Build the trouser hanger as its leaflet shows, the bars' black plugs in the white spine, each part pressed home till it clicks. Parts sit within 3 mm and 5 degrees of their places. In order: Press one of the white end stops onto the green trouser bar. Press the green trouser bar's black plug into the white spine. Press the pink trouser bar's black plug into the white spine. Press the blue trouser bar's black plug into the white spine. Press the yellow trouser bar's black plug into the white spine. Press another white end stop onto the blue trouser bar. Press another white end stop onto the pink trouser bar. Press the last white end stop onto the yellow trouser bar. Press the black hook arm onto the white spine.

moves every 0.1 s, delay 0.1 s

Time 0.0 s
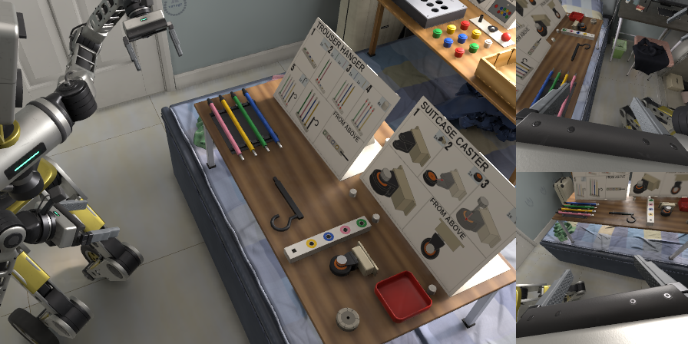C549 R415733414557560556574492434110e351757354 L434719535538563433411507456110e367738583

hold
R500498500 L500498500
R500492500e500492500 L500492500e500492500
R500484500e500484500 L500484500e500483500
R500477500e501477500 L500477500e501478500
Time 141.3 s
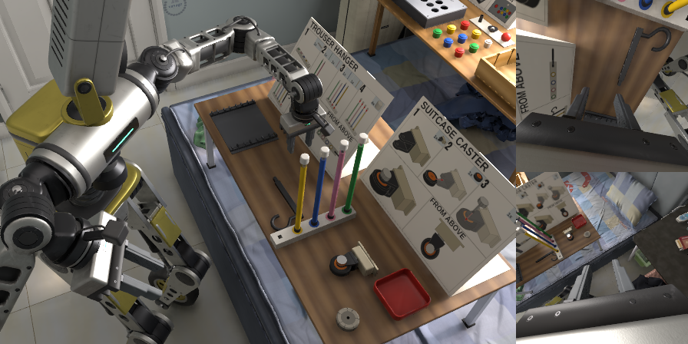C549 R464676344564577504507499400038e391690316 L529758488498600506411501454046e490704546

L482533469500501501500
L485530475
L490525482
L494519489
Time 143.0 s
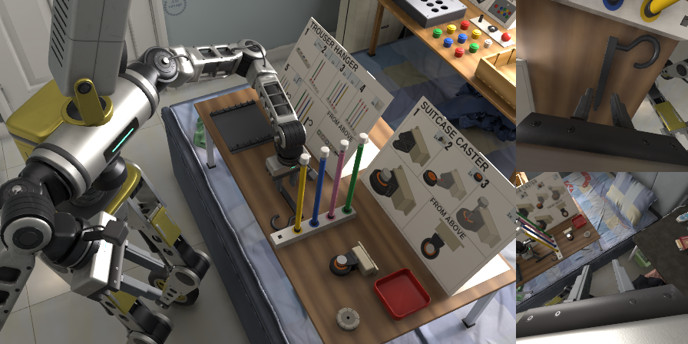C549 R464676344564577504507499400038e391690316 L521779474497600507411500455030e495717536

L500517501
L500515501
L500511500
L500508500
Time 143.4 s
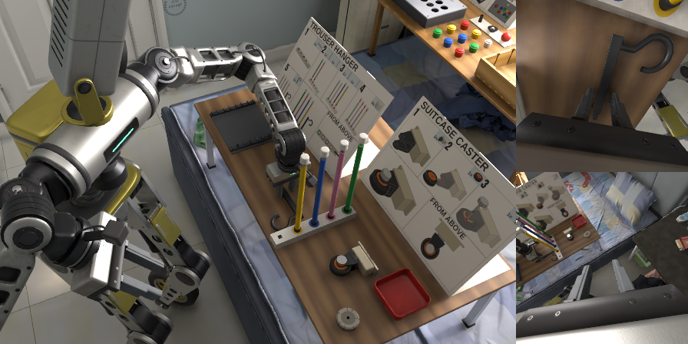C549 R465676344564577504507499400038e391690316 L521786474497600507411500455030e494719536

L500504500
hold
hold
L500500500500500500470
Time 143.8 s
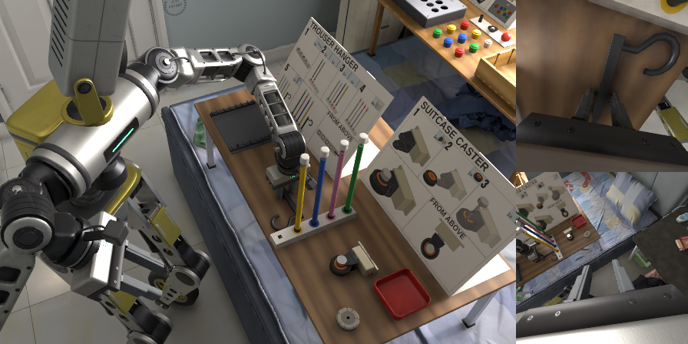C549 R465676344564577504507499400038e391690316 L521788474497600507411500455030e494720535

hold
hold
hold
L500498500
L500491500
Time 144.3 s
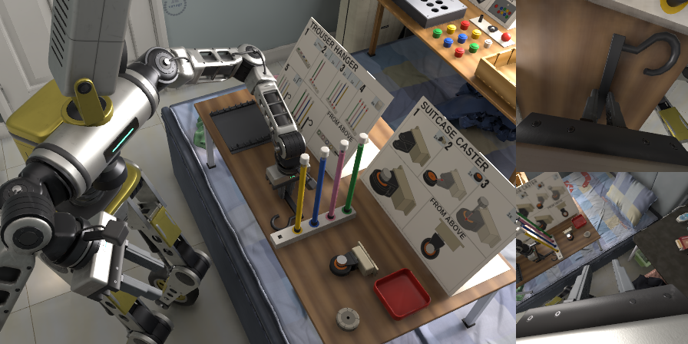C549 R465676344564577504507499400038e391690316 L521788474497600507411500455015e494720535

L499482500499500500500
L496475500497500499500
L492471500494500499500
L486470499491501498500
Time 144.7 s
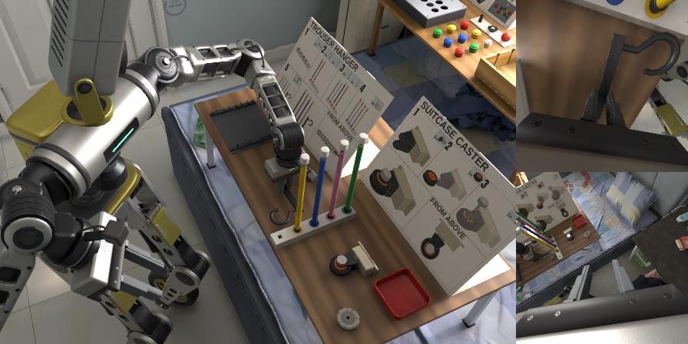C549 R465676344564577504507499400038e391690316 L520780474498600504411500455015e493717537

L482472498488501497500
L478476498485501496500
L477480498483501496500
L477482498482501495500
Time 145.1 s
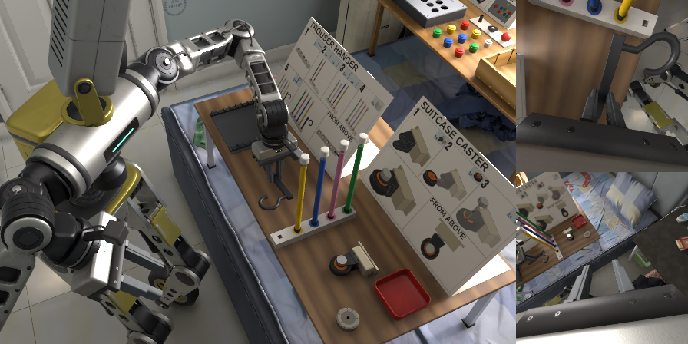C549 R465676344564577504507499400038e391690316 L512769473503599485410496456015e487708548

L479483497481501495500
L482483496482501494500
L485485495482501494500
L487486494482501494500
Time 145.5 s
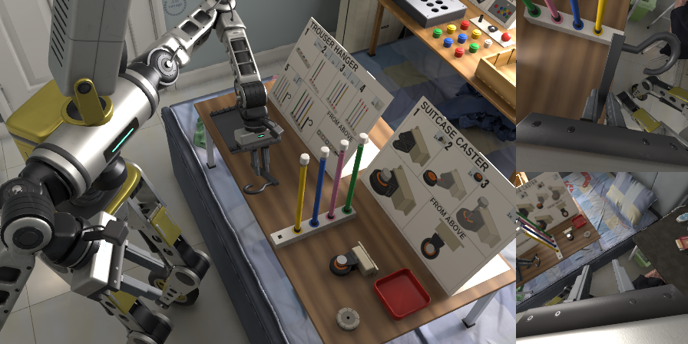C549 R464676344564577504507499400038e391690316 L503762472511591460409493459015e474692558

L490488493482500493500
L495489492482500492500
L498491492483500492500
L502493491483499492500
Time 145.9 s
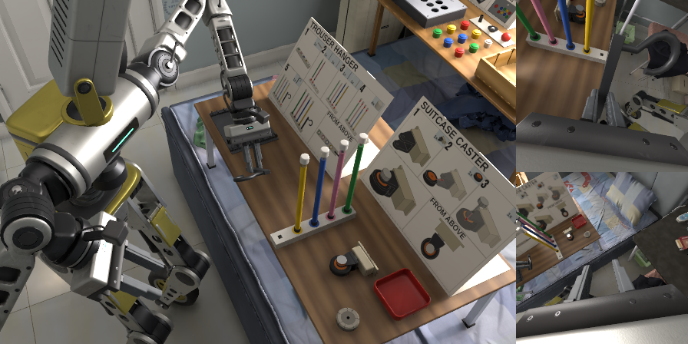C549 R464676344564577504507499400038e391690316 L500757469520576438408493461015e465680561

L505495490483499492500
L507497491485499493500
L507498492488499494500
L508499493490499495500
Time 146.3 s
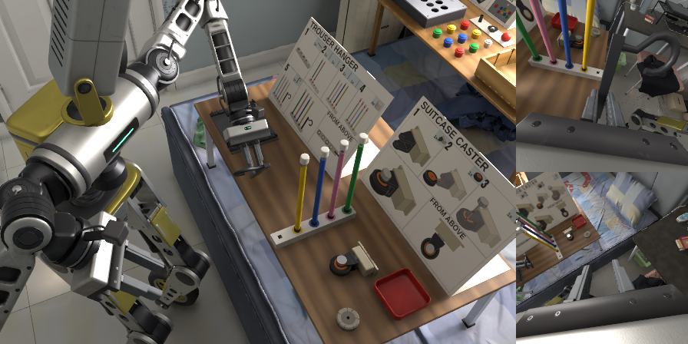C549 R465676344564577504507499400038e391690316 L502755465528557423408494461015e463682562

L508500493490499495500
L509501492490499495500
L510501491490499495500
L512502490489499494500e514514495
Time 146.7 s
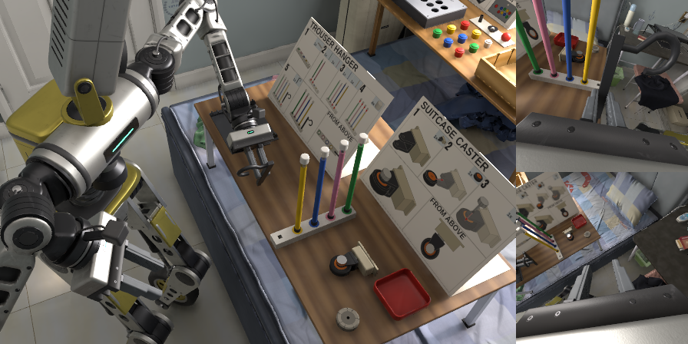C549 R464676344564577504507499400038e391690316 L506755462533543416408495461015e461692563

L517503489487499492500
L522505489486497491500
L523506488486497491500
L520506488488497492500e544507472
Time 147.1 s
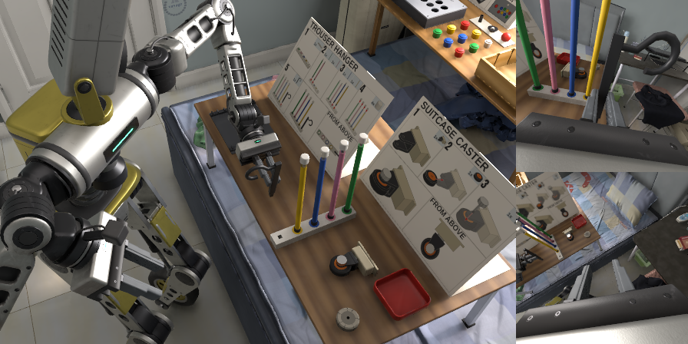C549 R465676344564577504507499400038e391690316 L514757457539522411409498459015e473696559

L514505487491498495500e530511478
L509505487494498497500e519513484
L504504489496499498500e513510488
L500504491e507508493
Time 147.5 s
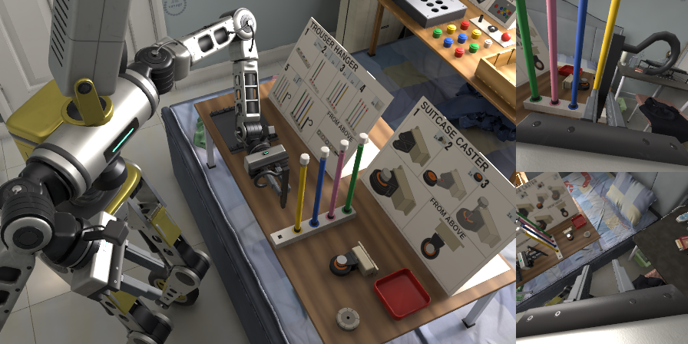C549 R464676344564577504507499400038e391690316 L519759452543508410410500457015e487699549

L499502493e503506496
L499501495
hold
hold
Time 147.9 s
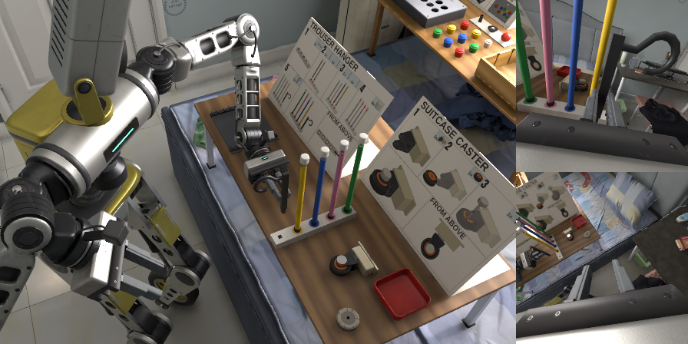C549 R465676344564577504507499400038e391690316 L519760449543507410410500457015e489702547

L500500500
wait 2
L498501493499500498500
L496502486498500495500e506514491
L493504478498500493500e507522487
L492505474497500492500e510524482
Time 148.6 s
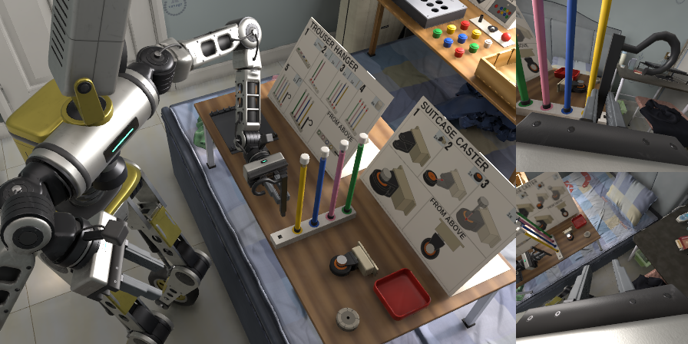C549 R465676344564577504507499400038e391690316 L518760446543505410410503457015e491704545

L493505475497500492500
L495506480498500493500
L496506488499500496500
L498505494499500498500
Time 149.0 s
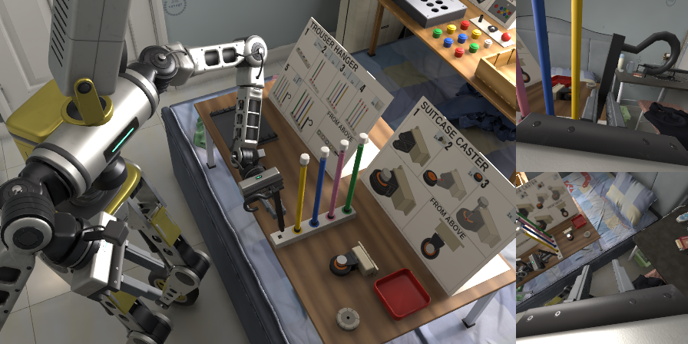C549 R465676344564577504507499400038e391690316 L515763436543497410410511457015e495713537

hold
hold
hold
L500501501
L500504501
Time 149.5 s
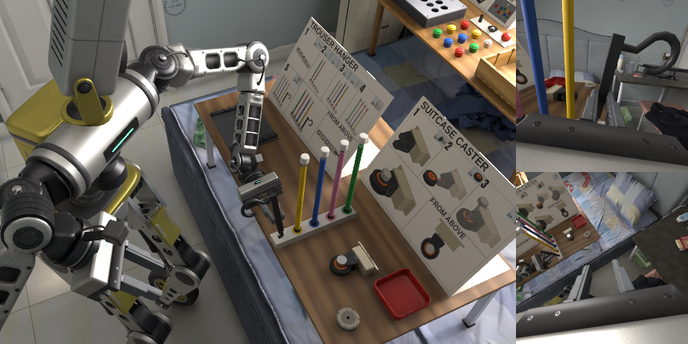C549 R465676344564577504507499400038e391690316 L515764435543495410411512457015e496715535

L500505500
L500504500
L499502502
L498502504
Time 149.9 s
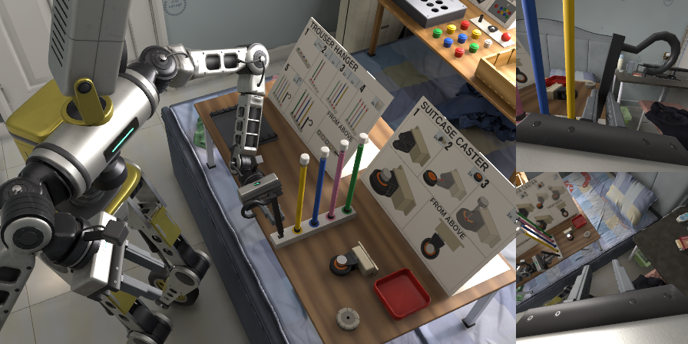C549 R465676344564577504507499400038e391690316 L515765435543495410411512457015e496716535

L497501503
L496501501
L496501499501500501500
L499502498502500504500
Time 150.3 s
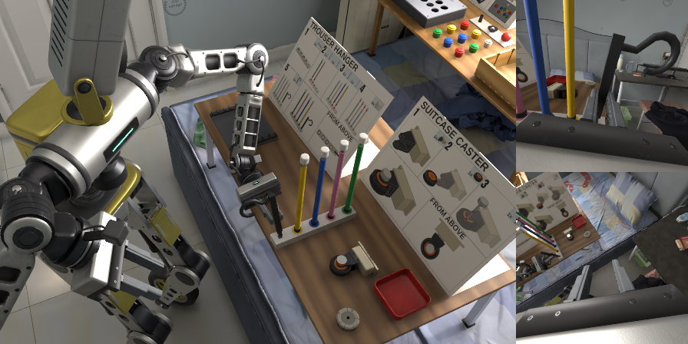C549 R465676344564577504507499400038e391690316 L514766436543495410411512457015e496716535

L503502497503500507500
L505503497503500508500
L506503497502500508500
L506504498502500507500
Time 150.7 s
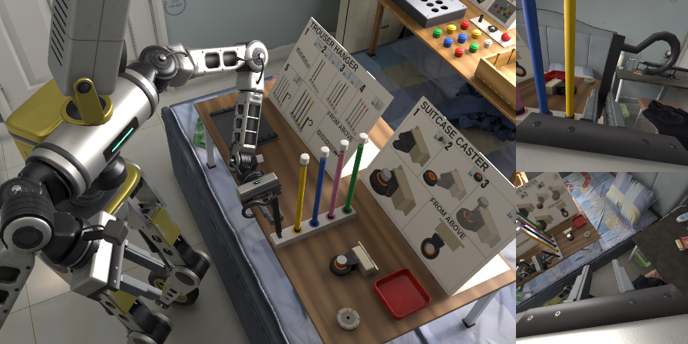C549 R464676344564577504507499400038e391690316 L514766435543501410410507457015e496715536

L505506498503500506500
L504508499503500505500
L503510500
L502512500
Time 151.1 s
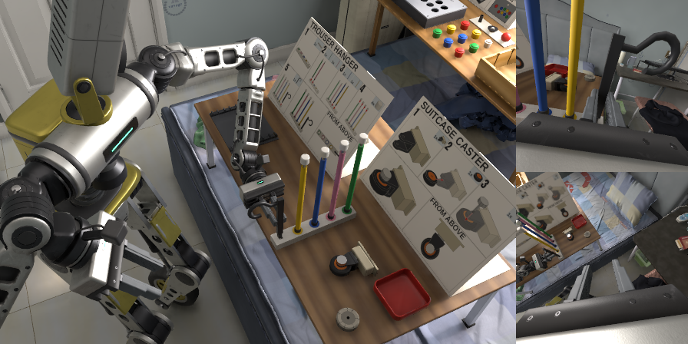C549 R464676344564577504507499400038e391690316 L516766434543506410410501457015e496713536

L502514501
L501516501
L501501500501500501500
L501501501
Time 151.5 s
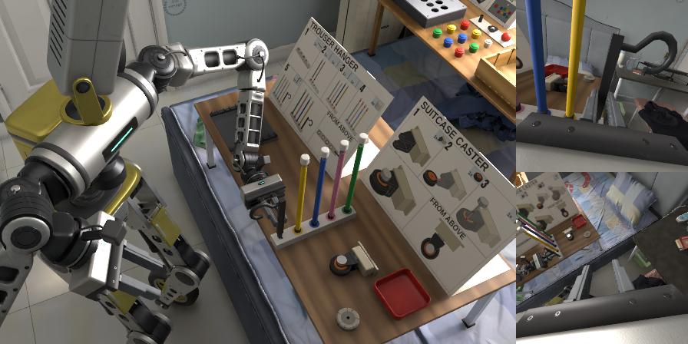C549 R464676344564576504507499400038e391690316 L516766434542504410409500458015e496714536

L501501501502500501500
L500501501
hold
hold
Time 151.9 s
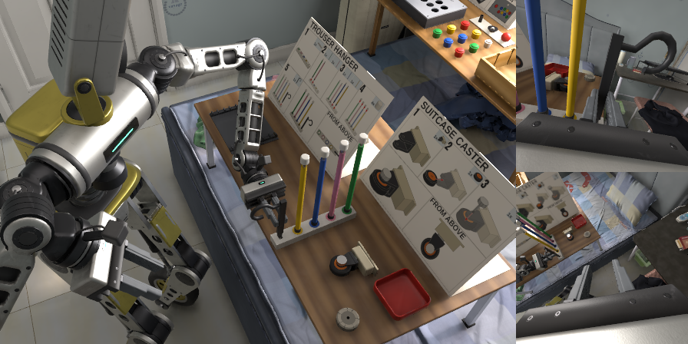C549 R464676344564577504507499400038e391690316 L517766434542506410409500458015e496714536

L500498502502500501500
L499494502
L496489502
L491488502
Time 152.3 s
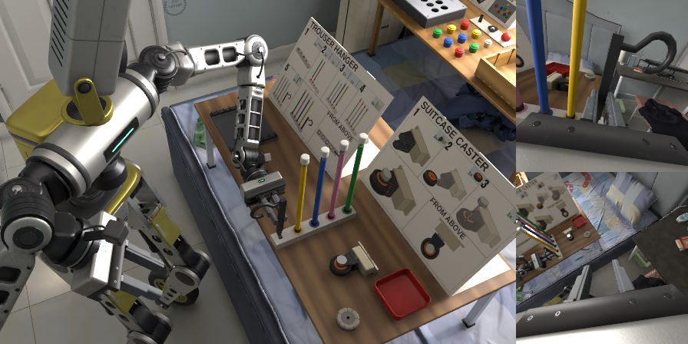C549 R465676344564577504507499400038e391690316 L516765435542508410409500458015e495712538

L485489504500500500500
L481491505
L480495506501500501500
L482498506
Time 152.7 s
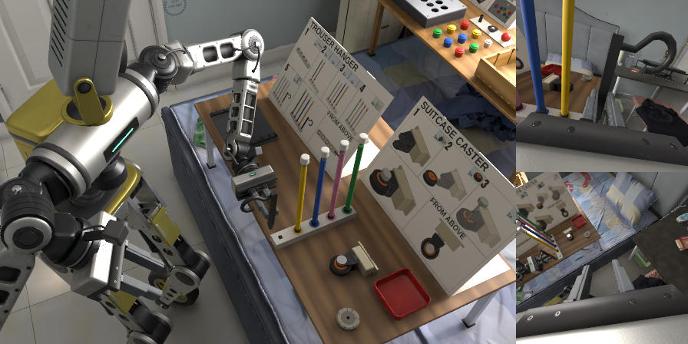C549 R465676344564577504507499400038e391690316 L510760436542508410410500457015e493710541

L489499504
L495500501
hold
hold
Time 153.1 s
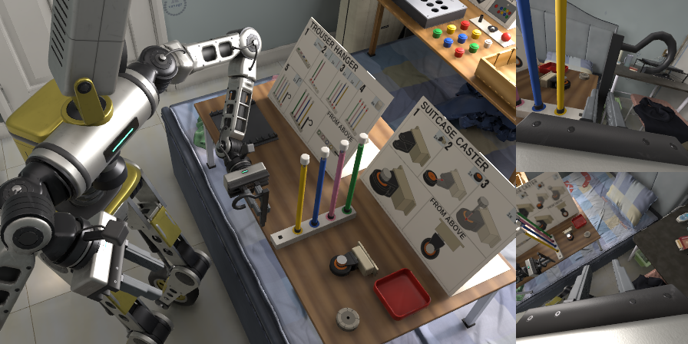C549 R465676344564577504507499400038e391690316 L506760438542509410409500457015e491710543

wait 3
L505501498499500497500
L510502496498500495500
L515503495496500492500
L518504494496500491500e510508485
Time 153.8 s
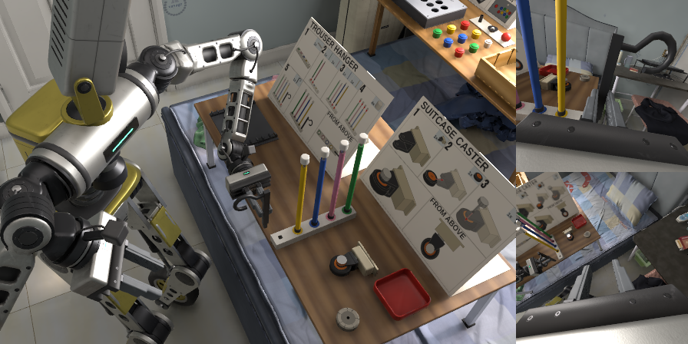C549 R464676344564577504507499400038e391690316 L508761437543506410409502458015e492711542

L516505494496499492500
L513505496497499493500
L508506498
L504504499499500498500
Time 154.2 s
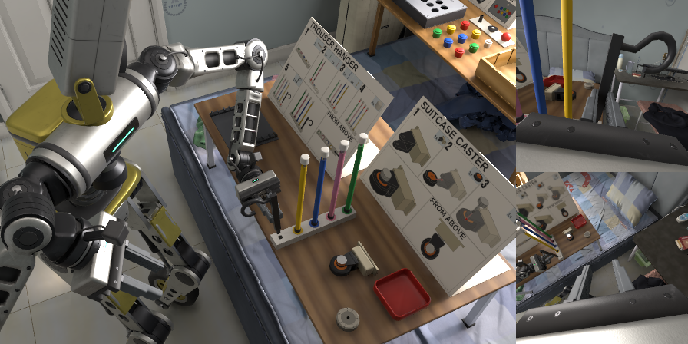C549 R465676344564577504507499400038e391690316 L514763435543496410411511457015e495715536

hold
L500501500
hold
hold
L500501500
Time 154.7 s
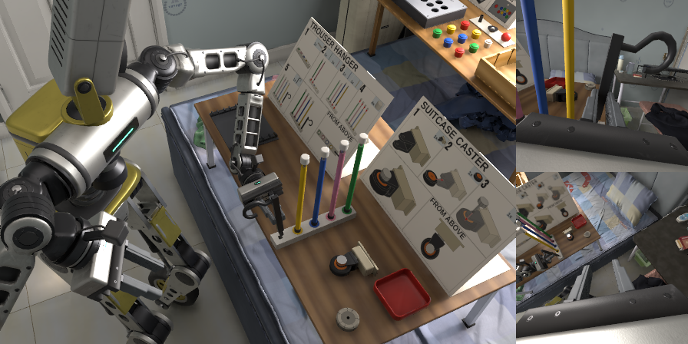C549 R465676344564577504507499400038e391690316 L515764434543495410411512457015e496716535

L500504501
L500505501
L499504501
L499503501
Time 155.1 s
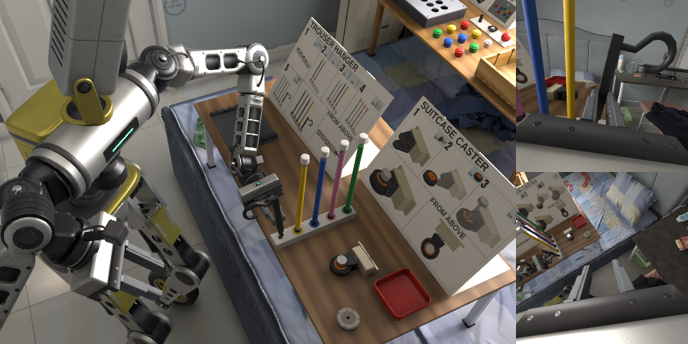C549 R465676344564577504507499400038e391690316 L515765435543495410411512456015e496716535

L498502503
L497501504
L496501502
L496501499
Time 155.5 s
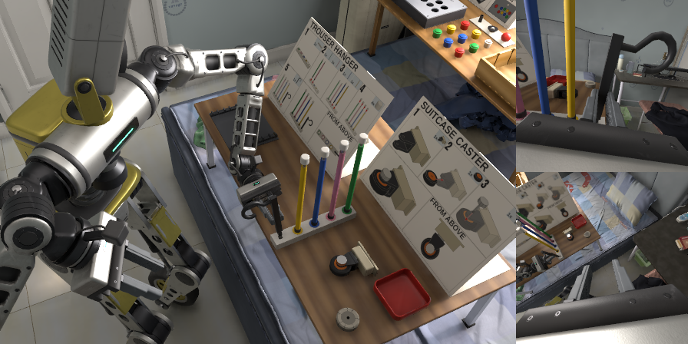C549 R465676344564577504507499400038e391690316 L514766436543495410411512456015e495717535

L499502497501500503500
L502502497502500506500
L504502497503500508500
L505503498503500508500
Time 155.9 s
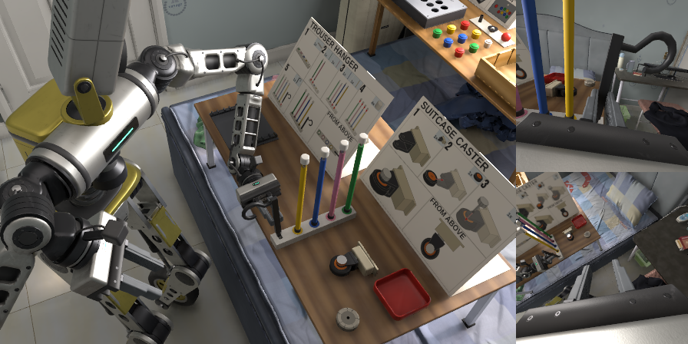C549 R464676344564577504507499400038e391690316 L514766435544498410410509456015e495716535

L506503498503500507500
L506505498503500506500
L505507499502500505500
L503508500502500504500
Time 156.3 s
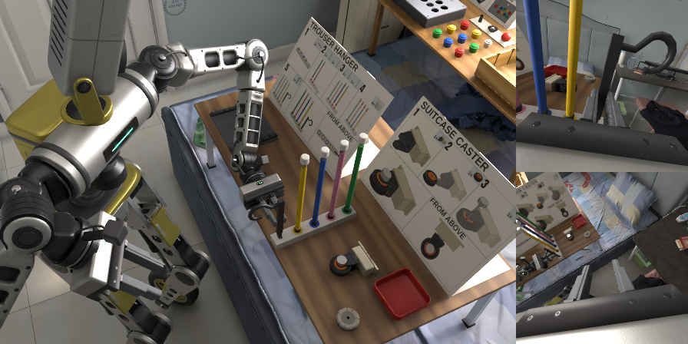C549 R464676344564577504507499400038e391690316 L516766434543505410410502457015e496714536

L502511501
L501513500
L501515501
L501517502
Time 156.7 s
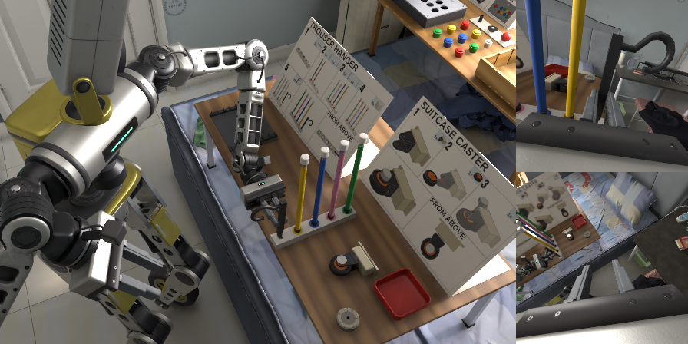C549 R464676344564577504507499400038e391690316 L517766433543504410410500457015e496715536

L501501500500500501500
L501501501501500501500
hold
hold
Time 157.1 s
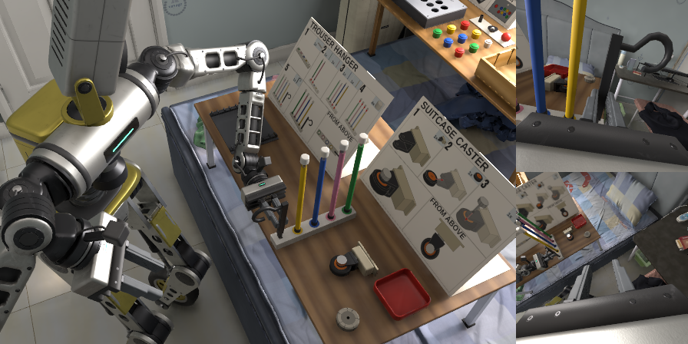C549 R465677344564577504507499400038e391690316 L517766433543503410410500457015e496715536

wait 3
L500502500
L500503500
hold
L500504500
hold
hold
L501503500
L501503499
L500503499
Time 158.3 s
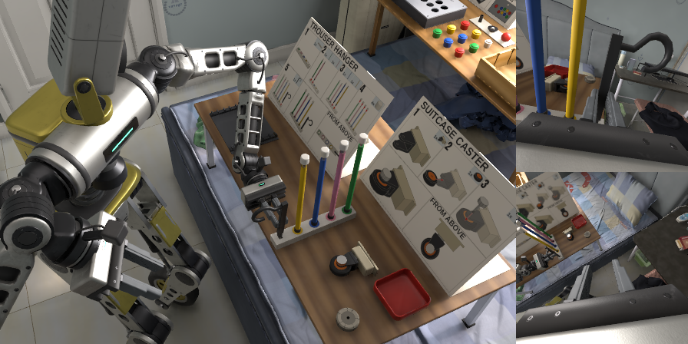C549 R464676344564577504507499400038e391690316 L517766433543503410410500457015e496715536

L499503500
L498503501
L499503501
L499503502
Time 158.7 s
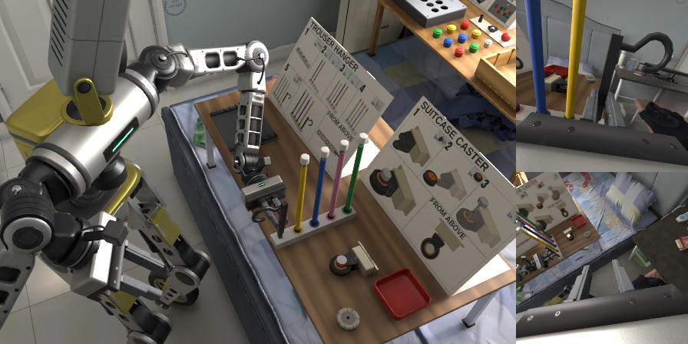C549 R464676344564577504507499400038e391690316 L517766433543503410410500457015e496715535

L499504503
L500504502
L501504502
L502504501
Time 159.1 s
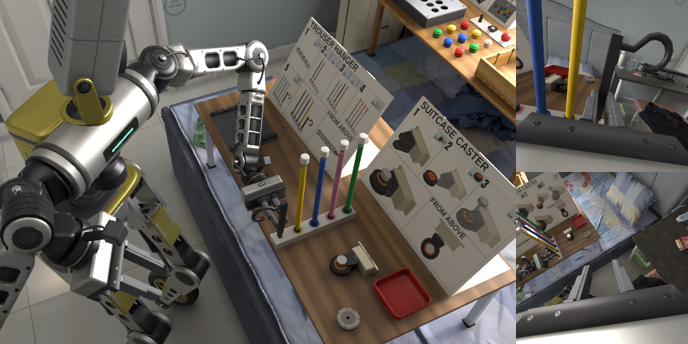C549 R464676344564577504507499400038e391690316 L517766433543502410410500457015e496715536

hold
L502504500
L502504499
hold
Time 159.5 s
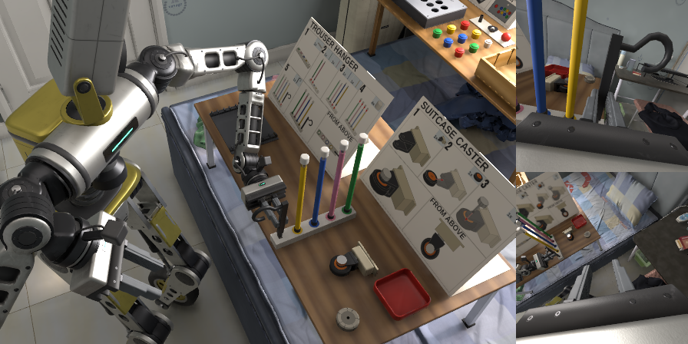C549 R464676344564577504507499400038e391690316 L517766433543503410410499457015e496715536

L501503499
L499503499
hold
L498503499
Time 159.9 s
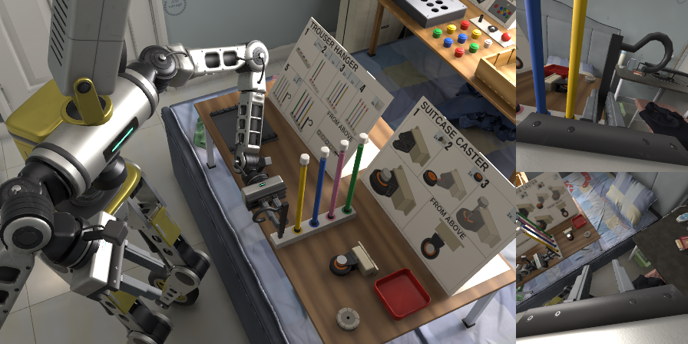C549 R464676344564577504507499400038e391690316 L517766433543503410410500457015e496715535

L497503499
L496503500
L496503501
hold
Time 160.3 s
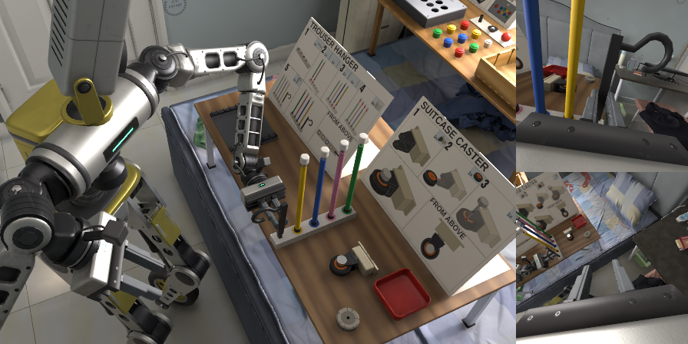C549 R464676344564577504507499400038e391690316 L517766433543503410410500457015e496715535

L498503502
L498504504
L499504504
L501504503
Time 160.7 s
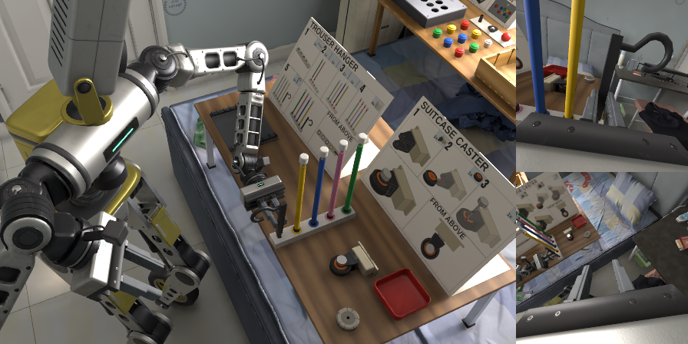C549 R464676344564577504507499400038e391690316 L516766433543503410410500457015e496715536

L502504503
L503504503
L503504502
L504504502
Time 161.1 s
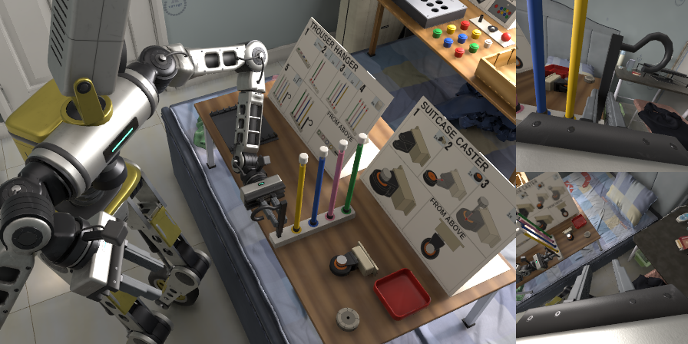C549 R464676344564577504507499400038e391690316 L517766434543503410410499457015e495715536

L504504502
hold
L503504500
L504504499
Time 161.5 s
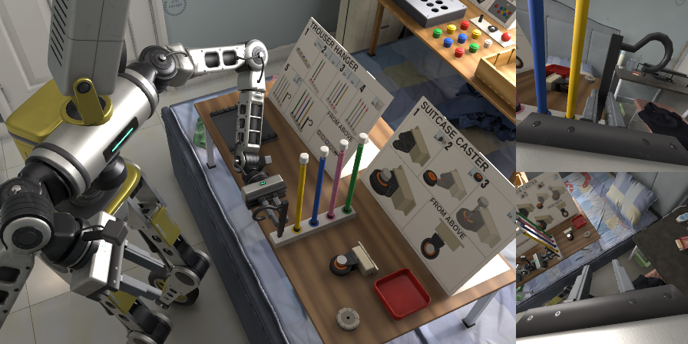C549 R464676344564577504507499400038e391690316 L517766434543503410410499457015e495715536

hold
L502503499
L502503498
L501503498
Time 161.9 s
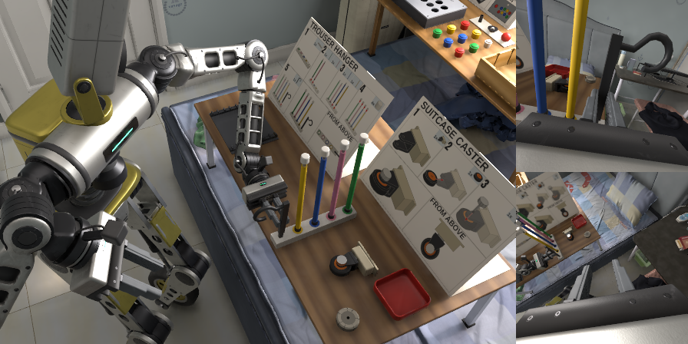C549 R464676344564577504507499400038e391690316 L518766434543503410410499457015e496715536

L500502498
L501499499
L501501500
L501503501
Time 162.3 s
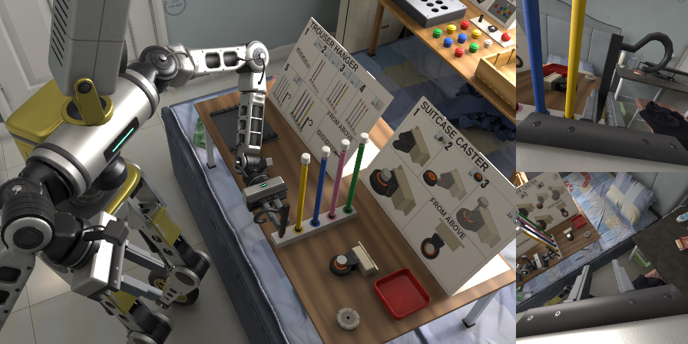C549 R465676344564577504507499400038e391690316 L518767433543504410410500457015e496715535

L500505501
L500507500501500500500
L500508500
L500509501
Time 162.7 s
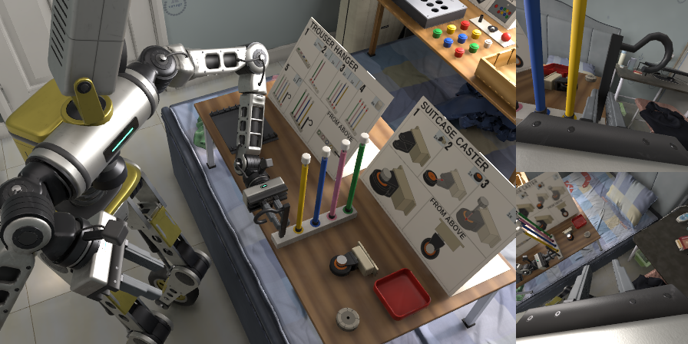C549 R464676344564577504507499400038e391690316 L518768433543503410410500457015e496716535

L500510501
L500510501
L500511501502500501500
L499511501501500501500
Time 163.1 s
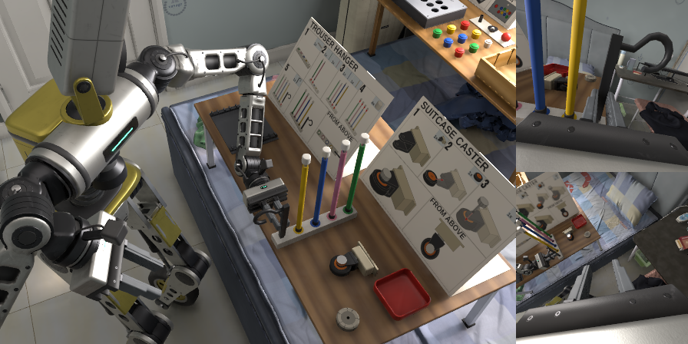C549 R464676344564577504507499400038e391690316 L518769433542502409409500458015e496717534

L499510501501501501500
L499508501501501501500
L499510501501501500500
L499511501500500500500
